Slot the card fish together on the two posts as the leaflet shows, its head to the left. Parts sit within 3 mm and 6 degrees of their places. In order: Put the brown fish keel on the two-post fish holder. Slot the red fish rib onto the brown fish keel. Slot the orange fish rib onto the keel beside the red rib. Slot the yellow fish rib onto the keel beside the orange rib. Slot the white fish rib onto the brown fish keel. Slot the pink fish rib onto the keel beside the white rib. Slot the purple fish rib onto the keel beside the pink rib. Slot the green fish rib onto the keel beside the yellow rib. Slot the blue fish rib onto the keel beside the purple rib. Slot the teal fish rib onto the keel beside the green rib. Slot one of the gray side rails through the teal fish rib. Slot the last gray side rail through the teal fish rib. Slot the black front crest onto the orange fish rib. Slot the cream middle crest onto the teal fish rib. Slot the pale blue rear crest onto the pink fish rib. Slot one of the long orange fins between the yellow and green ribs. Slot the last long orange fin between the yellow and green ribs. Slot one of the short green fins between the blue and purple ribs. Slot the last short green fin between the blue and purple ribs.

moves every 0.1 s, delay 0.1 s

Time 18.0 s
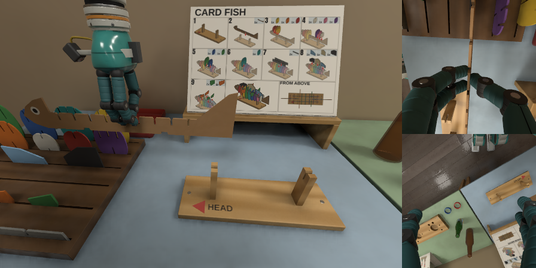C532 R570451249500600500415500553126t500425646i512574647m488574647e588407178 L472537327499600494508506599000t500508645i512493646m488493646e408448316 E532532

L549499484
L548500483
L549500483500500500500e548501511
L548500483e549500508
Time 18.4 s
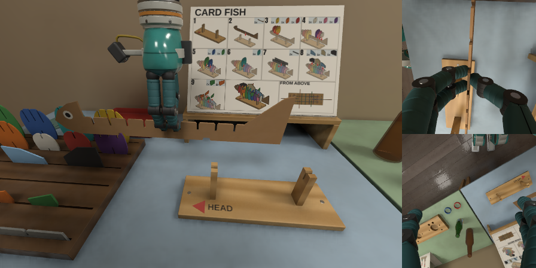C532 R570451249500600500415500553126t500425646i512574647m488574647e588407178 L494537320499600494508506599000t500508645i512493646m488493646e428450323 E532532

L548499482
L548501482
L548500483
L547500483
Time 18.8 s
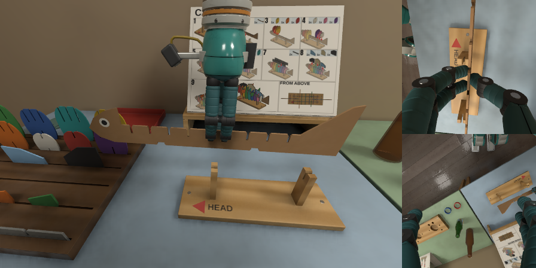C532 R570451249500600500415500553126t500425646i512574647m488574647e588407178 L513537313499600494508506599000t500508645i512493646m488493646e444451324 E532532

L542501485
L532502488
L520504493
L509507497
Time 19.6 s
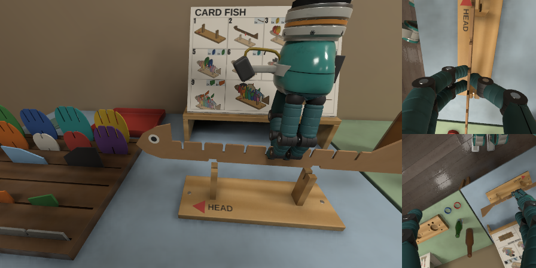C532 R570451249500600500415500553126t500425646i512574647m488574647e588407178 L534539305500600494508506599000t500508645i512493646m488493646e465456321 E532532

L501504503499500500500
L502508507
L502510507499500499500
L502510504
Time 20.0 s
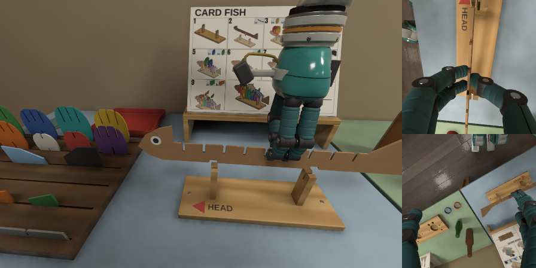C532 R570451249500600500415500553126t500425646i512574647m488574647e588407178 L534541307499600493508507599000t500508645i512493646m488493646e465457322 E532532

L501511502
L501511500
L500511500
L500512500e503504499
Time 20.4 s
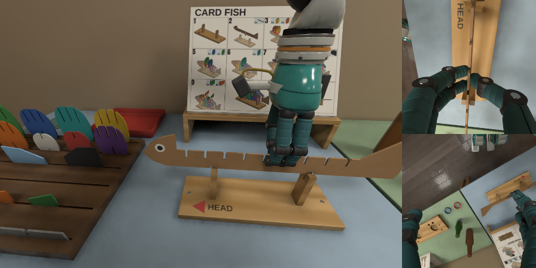C532 R570451249500600500415500553126t500425646i512574647m488574647e588407178 L535546308500600493508507599000t500508645i512493646m488493646e465460322 E532532

L500511500
L500509500
L500506500
hold
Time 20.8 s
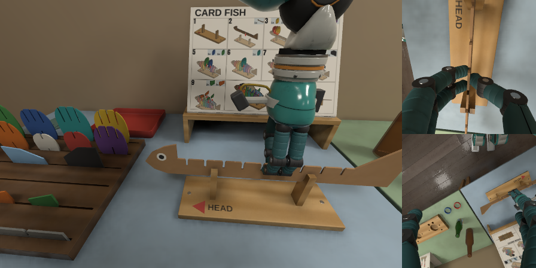C532 R570451249500600500415500553126t500425646i512574647m488574647e588407178 L535551308500600493508507599000t500508645i512493646m488493646e467463322 E532532

hold
L500500500499500500500t500490496i500508497m500508497
Lt500497499i500503499m500503499
Lt500501500i500499500m500499500
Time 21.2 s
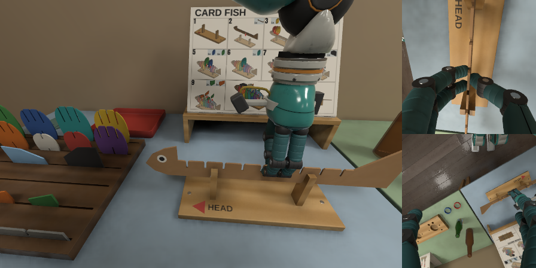C532 R570451249500600500415500553126t500425646i512574647m488574647e588407178 L535551308500600492508508599000t500508645i512493646m488493646e466463322 E532532

Lt500502500i500498500m500498500
Lt500503500i500497500m500497500
Li500497500m500497500
hold
Lt500502500m500498500
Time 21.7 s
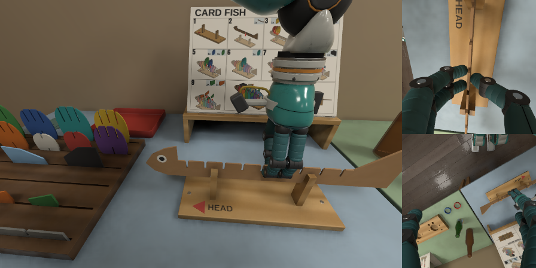C532 R570451249500600500415500553126t500425646i512574647m488574647e588407178 L535551308500600492508508599004t500511645i512490646m488490646e466463322 E532532

Lt500502500i500499500
Lt500502500i500499500m500499500
L500499500i500499500m500499500
L500497500
L500493500
L500485500
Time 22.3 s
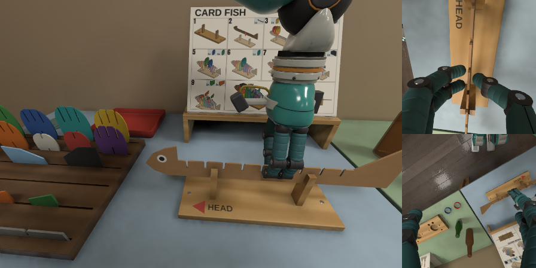C532 R570451249500600500415500553126t500425646i512574647m488574647e588407178 L535551308500600492508508599009t500514645i512488646m488487646e466463322 E532532

L497478501
L485479505501499500500
L470483509502500500500
L458490513502500500500
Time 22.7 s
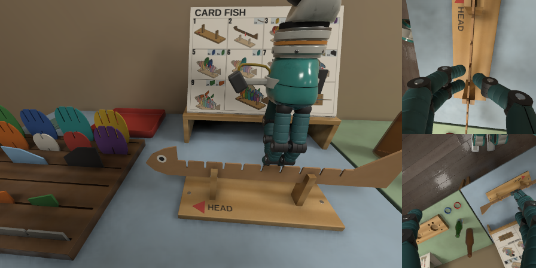C532 R570451249500600500415500553126t500425646i512574647m488574647e588407178 L530542310501600493508506599009t500514645i512487646m488487646e458456323 E532532

L451497514502500500500
L449501515
L449500515502500501500e453491498
L449500515502500501500e453490495
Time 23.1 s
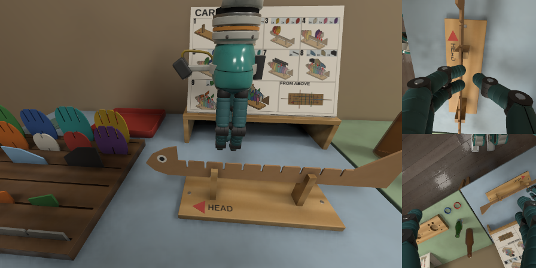C532 R570451249500600500415500553126t500425646i512574647m488574647e588407178 L511540315501600496508504600009t500514645i512487646m488487646e442453325 E532532

L450500516503500500500
L449502515
L450500516502500500500
L450501515503500500500
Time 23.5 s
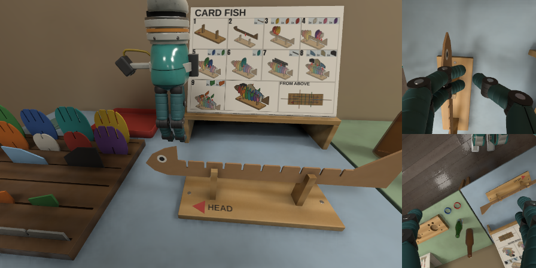C532 R570451249500600500415500553126t500425646i512574647m488574647e588407178 L486541323501600500508500600009t500514645i512487646m488487646e415450320 E532532

L449502515
L449503515502500501500
L450503516503500501500e465495477
L450504516503500500500
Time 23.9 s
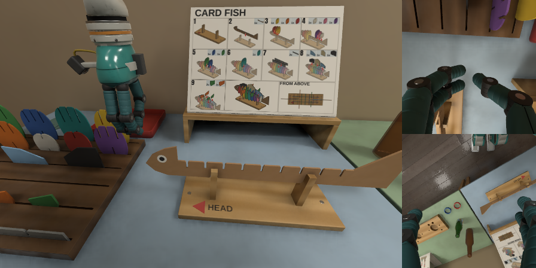C532 R570451249500600500415500553126t500425646i512574647m488574647e588407178 L463542330501600504508496600009t500514645i512487646m488487646e397449310 E532532

L450504515502500500500
L449506515502500500500
L450506516503500500500
L451506516503500500500
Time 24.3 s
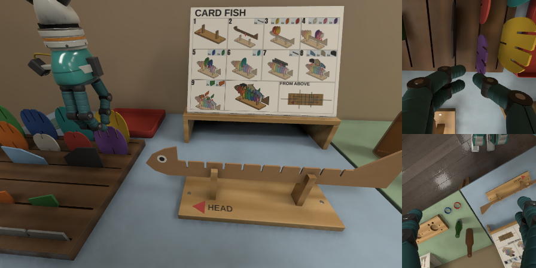C532 R570451249500600500415500553126t500425646i512574647m488574647e588407178 L444544336501600507508493599009t500514645i512487646m488487646e386448301 E532532

L453506515503500500500
L461507512
L472509508501500501500
L486510504
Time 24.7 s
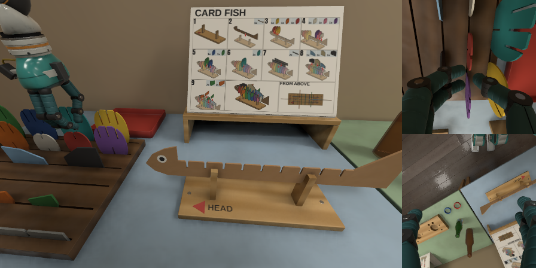C532 R570451249500600500415500553126t500425646i512574647m488574647e588407178 L423546343501599510508489599009t500514645i512487646m488487646e378448292 E532532

L496510502
hold
L500502500
hold
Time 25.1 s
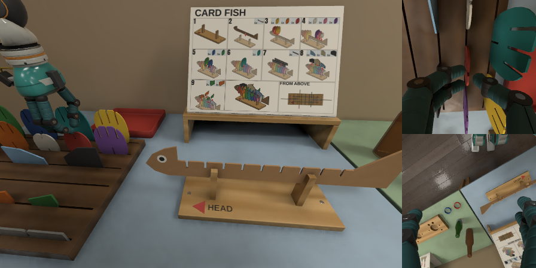C532 R570451249500600500415500553126t500425646i512574647m488574647e588407178 L420550344501599511508489599009t500514645i512487646m488487646e379448293 E532532

hold
L501507500501500500500
L501513500
L500512500
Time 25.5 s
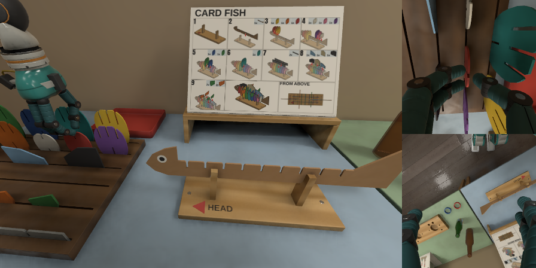C532 R570451249500600500415500553126t500425646i512574647m488574647e588407178 L420552344500599512508488599009t500514645i512487646m488487646e379449293 E532532

L499508501
L500505500
hold
hold
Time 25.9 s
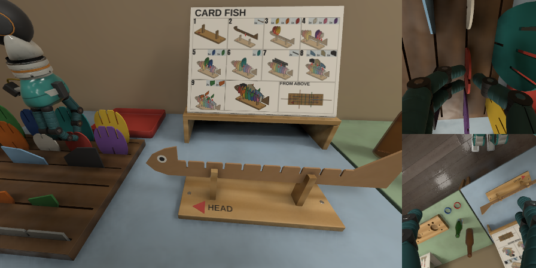C532 R570451249500600500415500553126t500425646i512574647m488574647e588407178 L420555344500599512508488599009t500514645i512487646m488487646e380450295 E532532

hold
Lt500496500i500505500m500505500
hold
Lt500496500
Lt500495500i500505500m500505500
Lt500499500i500501500m500501500
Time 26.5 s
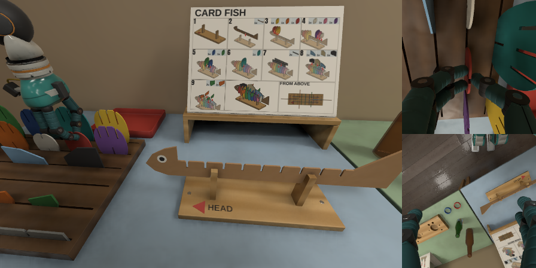C532 R570451249500600500415500553126t500425646i512574647m488574647e588407178 L420555344500599512508488599001t500510646i512492647m488492647e380450295 E532532

Lt500495497i500504498m500504498
Lt500490495i500508496m500508496
Lt500486493i500511495m500511495
hold
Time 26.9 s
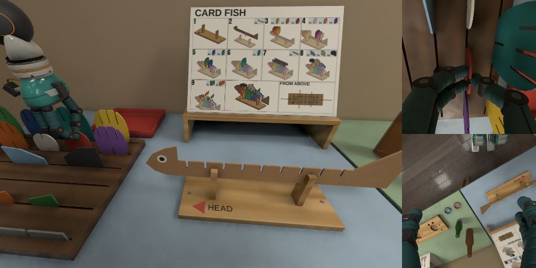C532 R570451249500600500415500553126t500425646i512574647m488574647e588407178 L420555344500599512508488599000t500508645i512493646m488493646e380450295 E532532

Li500511495
L500494500
L500483500
L500471500
L500460500
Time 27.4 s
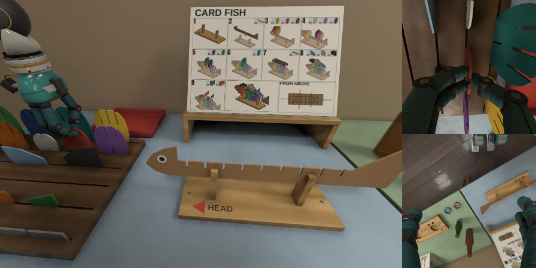C532 R570451249500600500415500553126t500425646i512574647m488574647e588407178 L420550344501599512508488599000t500508645i512493646m488493646e378448292 E532532

L507457498500504500500
L518462494499511501500
L527472492498515501500
L531482491498517501500
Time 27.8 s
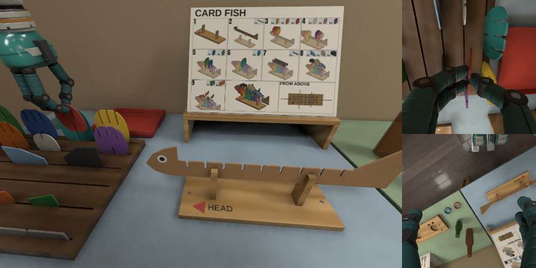C532 R570451249500600500415500553126t500425646i512574647m488574647e588407178 L425533342501599511519489598000t500508645i512493646m488493646e376445288 E532532

L532489490498518502500
L532493490498518502500
L532494490498518501500
L532493490498518501500
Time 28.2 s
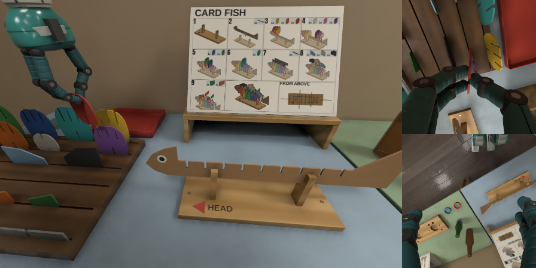C532 R570451249500600500415500553126t500425646i512574647m488574647e588407178 L439528338501600508545492589000t500508645i512493646m488493646e381446294 E532532

L531493490498518501500e518496517
L531493490498518501500
L532493490498518501500
L531496489498518502500
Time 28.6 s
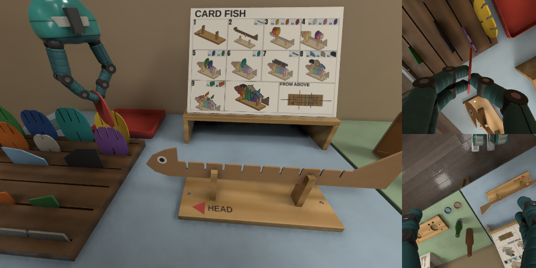C532 R570452249500600500415500553126t500425646i512574647m488574647e587408178 L453526333501600505568495573000t500508645i512493646m488493646e389445302 E532532

L531494490498518501500
L531493489498518501500
L531494488499518501500
L531495487499518501500e528495516
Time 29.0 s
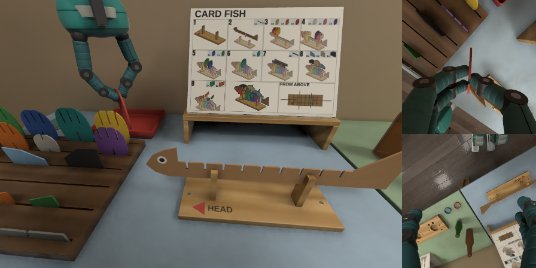C532 R570452249500600500415500553126t500425646i512574647m488574647e587408178 L465523329500600502583499555000t500508645i512493646m488493646e396445308 E532532

L531495486498518502500
L530496486499518502500
L530495486499518501500
L529498483499518502500
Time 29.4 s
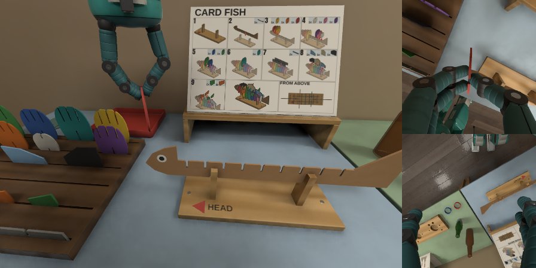C532 R570451249500600500415500553126t500425646i512574647m488574647e588407178 L481520322497600501596502526000t500508645i512493646m488493646e412442316 E532532

L528501482500518502500
L527504481500518502500
L523509483499515501500
L516517488499510501500e524505506
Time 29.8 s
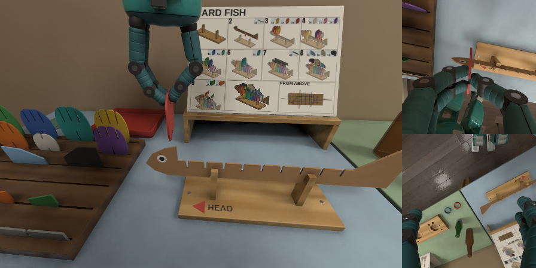C532 R570451249500600500415500553126t500425646i512574647m488574647e588407178 L493521314494600502600506499000t500508645i512493646m488493646e426443321 E532532

L509520494500506500500
L503515498
L500510499
hold
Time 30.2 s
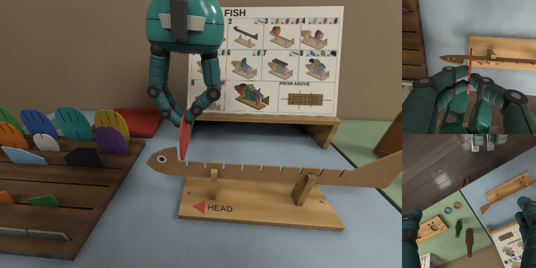C532 R570451249500600500415500553126t500425646i512574647m488574647e588407178 L497528311494600502599506492000t500508645i512493646m488493646e430446322 E532532

hold
hold
L500504500499499499500
L500508500498498497500
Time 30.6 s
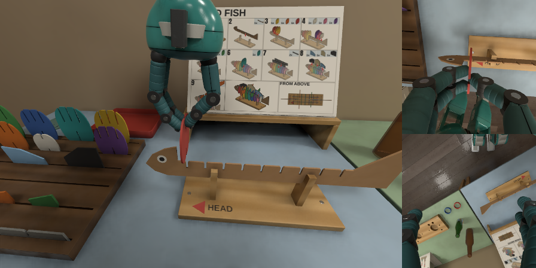C532 R570451249500600500415500553126t500425646i512574647m488574647e588407178 L497529311494600502600506492000t500508645i512493646m488493646e430447322 E532532

L500511500
L499512500
L500514500
L500515500
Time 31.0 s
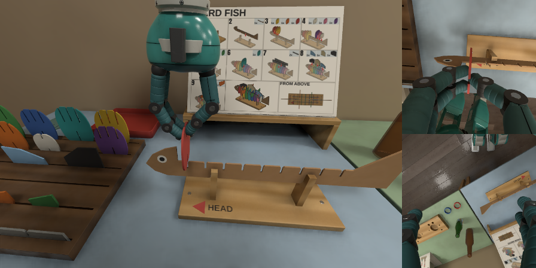C532 R570451249500600500415500553126t500425646i512574647m488574647e588407178 L496534311497600500600503494000t500508645i512493646m488493646e429449323 E532532

L500515500
L500512500
L500510499
L500508499
